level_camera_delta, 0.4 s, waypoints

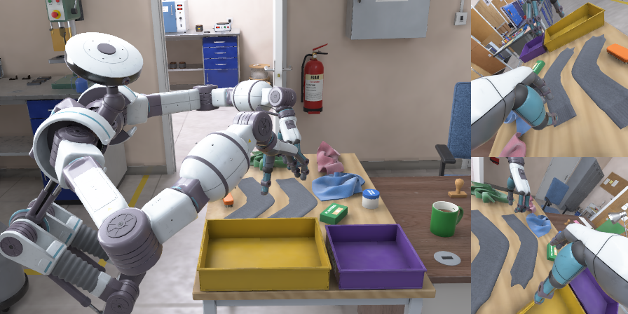R 125 593 1281, 6 100 6, 80 -8 60, 119, tips 21 -14 152, 30 130 154, 6 130 154. L 181 671 1623, 0 100 0, -29 0 96, 35, tips 22 -30 153, 30 -86 155, 6 -86 154. Base. Camera 757, -1 37 93, 100 3 0

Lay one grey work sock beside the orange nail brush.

R487499532493477505500t500500500i500500500m500500500 L500500500500500500501t500501500i500500500m500500500 B500500500
